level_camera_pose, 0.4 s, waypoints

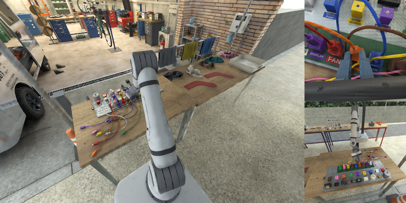R -209 643 722, -48 79 38, 61 -1 79, 13. Base. Camera 708, 0 70 72, 100 0 0
R448661431452579538561499579013 B500500500

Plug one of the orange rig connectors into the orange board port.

R448667430452579538561499579000
